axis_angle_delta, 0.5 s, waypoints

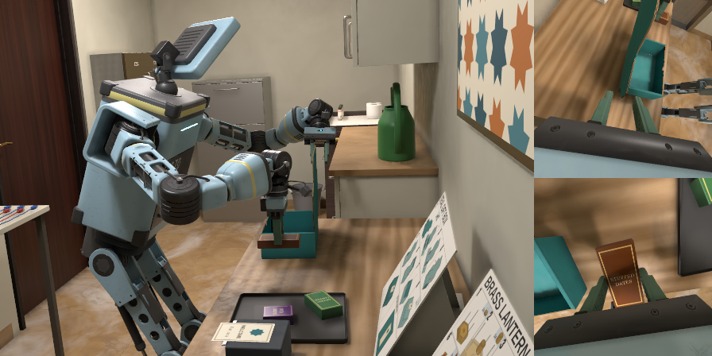R 460 -240 116, 0 -1 -100, 6 -100 1, 54. L 534 234 241, 1 -64 -77, -100 -8 5, 36. Base. Camera 725 -1728 612, -19 96 -21, 98 18 -6

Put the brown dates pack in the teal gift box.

right position: -0.2 18.9 0.9; rotation: -0.02 -0.22 0.98 0.8; gripper: 4.5
left position: 0.0 0.0 0.0
base: 0.0 0.0 0.0
